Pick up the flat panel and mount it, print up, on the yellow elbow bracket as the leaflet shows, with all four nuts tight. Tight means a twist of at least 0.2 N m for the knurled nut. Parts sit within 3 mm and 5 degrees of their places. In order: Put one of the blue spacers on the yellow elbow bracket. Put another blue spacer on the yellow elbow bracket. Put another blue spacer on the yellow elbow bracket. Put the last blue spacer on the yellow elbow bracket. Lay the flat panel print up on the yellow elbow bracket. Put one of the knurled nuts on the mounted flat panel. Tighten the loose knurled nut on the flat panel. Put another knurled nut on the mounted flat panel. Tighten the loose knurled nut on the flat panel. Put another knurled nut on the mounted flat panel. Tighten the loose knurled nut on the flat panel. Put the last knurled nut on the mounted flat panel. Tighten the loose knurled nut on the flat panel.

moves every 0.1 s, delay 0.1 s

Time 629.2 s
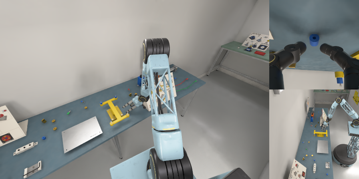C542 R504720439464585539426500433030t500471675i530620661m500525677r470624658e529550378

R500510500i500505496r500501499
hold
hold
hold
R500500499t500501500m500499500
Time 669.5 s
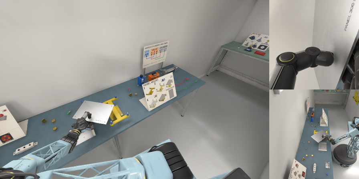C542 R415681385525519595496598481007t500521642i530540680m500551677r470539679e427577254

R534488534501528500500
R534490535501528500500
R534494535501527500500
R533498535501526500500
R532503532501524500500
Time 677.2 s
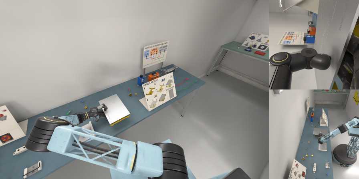C542 R442696408583511555492599493015t500512635i530537680m500551677r470534678e419601301

hold
R501500500
R501501500
R501502500
hold
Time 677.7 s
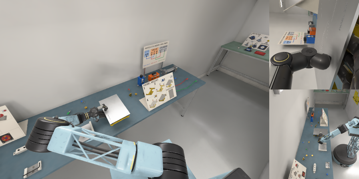C542 R443697408583510555492599493014t500513635i530537680m500551677r470535679e418603301

hold
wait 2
R501500500500500500500
R501502500499500501500
hold
R501500500500500501500t500511498
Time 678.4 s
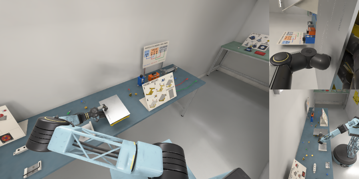C542 R443698408583512554491599492015t500512635i530535679m500551677r470534678e419602302

Rt500511497r500488497
Rt500511497
Rt500511495i500511500m500503501r500511500
Rt500511494i500514501r500514501
Rt500511493i500515501r500514501
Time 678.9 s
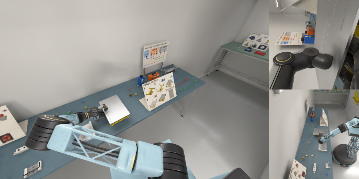C542 R443697408583515554488599492011t500517635i530539680m500552678r470538679e419600302

R500507500t500511493i500513500m500501500r500514500
Rt500511493i500505499r500507499
Rt500510495i500500499r500502499
hold
Rt500507491i500498500r500498500
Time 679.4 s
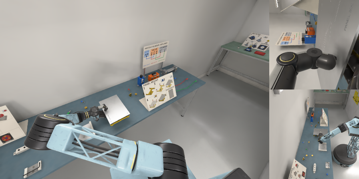C542 R443696408583515554488599492008t500522635i530554680m500554678r470555679e419599303

Rt500504493r500499500
Rt500502495
Rt500500496
Rt500501496
Rt500503494
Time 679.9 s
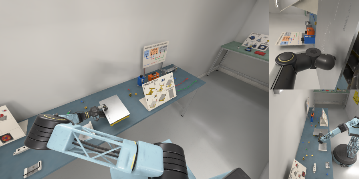C542 R443696408583515554488599492011t500520634i530553680m500554678r470554679e419599303

R499505499500500499500t500506493
R497502498497500504500t500509494
R495500496493499510500t500511496
R491499494491499513500t500510499
R487500491491500514500t500508497
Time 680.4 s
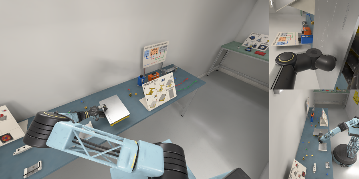C542 R442696407580526553479597485006t500524632i530553680m500554678r470554679e422589304

R480501488493500511500t500501497
R475500485495500507500t500496500
R471499482497500505500t500494504i500501499e500494493
R471495482497500505500t500495506r500501499e501492492
R477483486495500508500t500497505i500502499
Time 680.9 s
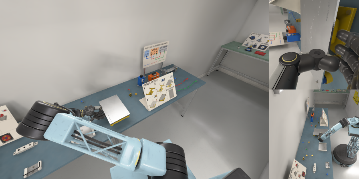C542 R430697400575543550464590476006t500524633i530553680m500554678r470553679e425581302

R486471491492500512500t500499504i500501499
R494469496492501512500t500500503i500501499
R497476498494501510500t500500503
R498489499496500505500t500500502
R499496499t500500499
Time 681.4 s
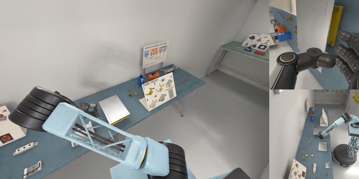C542 R424686396567559545450580467008t500523638i530554678m500554678r470554678e433564304

Rt500499497
R500500500
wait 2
Rt500500501
R500501501
Rt500501502
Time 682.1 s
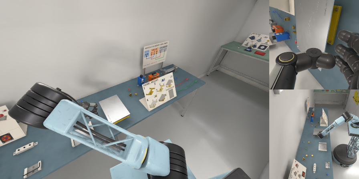C542 R424685396566561544449579466009t500522636i530554678m500554678r470554678e435562304

Rt500501502
hold
Rt500500499
R497493500502502503500t500472527i500559487m500479500r500560487
R492482501505505508500t500443538i500562486r500562486
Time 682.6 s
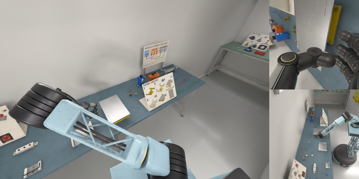C542 R424685396566561544449579466008t500522639i530557679m500554678r470557678e435561304

R487478504510510514500t500448532i500550483r500550483
R484484508514515521500t500469515i500518489r500519488
R481496511515518525500t500483502i500508494r500511491
R481502513515519526500i500510491
R483506513514520526500t500494500i500508493r500505496
